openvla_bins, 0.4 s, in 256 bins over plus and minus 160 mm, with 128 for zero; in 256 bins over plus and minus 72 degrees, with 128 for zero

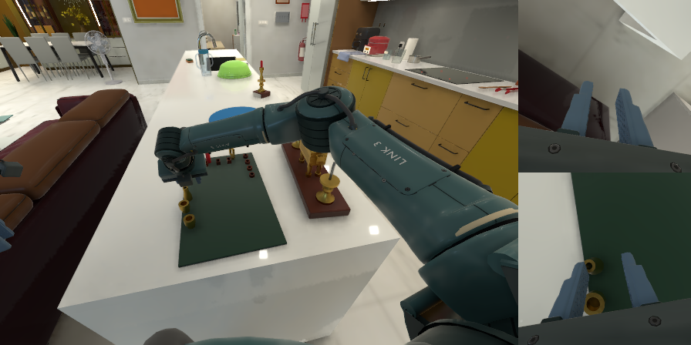R -206 25 611, -13 39 91, 96 -17 21, 37. L -522 136 415, -1 79 61, 59 50 -63, 27. Base. Head -22 38. Camera 485, 0 -79 -62

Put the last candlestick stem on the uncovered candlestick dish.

113 129 130 128 124 125 87 128 128 128 128 128 128 62 128 128 128 128 128
